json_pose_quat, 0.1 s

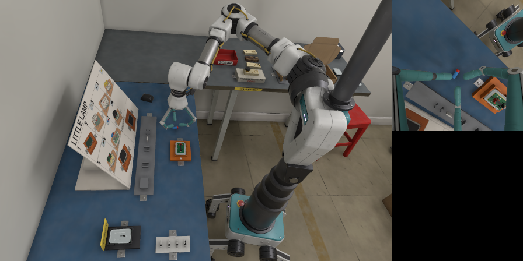R 502 -133 11, 0 0 -100, -39 92 0, 28, tips 0 -20 168, 18 10 167, -18 10 167. Base. Camera 393 627 864, 1 -67 -74, -98 -15 12
{"arm": {"position": [0.502, -0.133, 0.011], "rotation": [0.001, -0.201, 0.980, 0.001], "gripper": 0.028, "thumb": [0.000, -0.020, 0.168], "index": [0.018, 0.010, 0.167], "middle": [-0.018, 0.010, 0.167]}, "base": [0.000, 0.000, 0.000]}

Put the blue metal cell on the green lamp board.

{"arm": {"position": [0.502, -0.133, 0.009]}}
